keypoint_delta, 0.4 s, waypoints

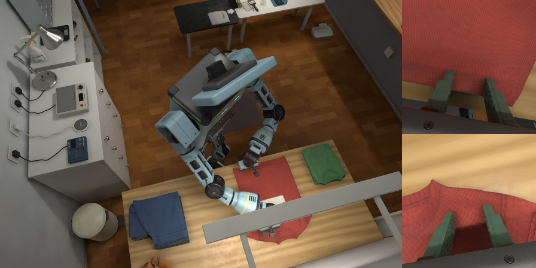R 365 1605 159, 11 91 -41, -97 1 -24, 40. L 269 1611 537, 0 100 0, -97 0 -24, 40. Base. Camera 2414, 0 90 44, 100 1 0

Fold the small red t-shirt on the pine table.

R501507497 L500507500 B500500500
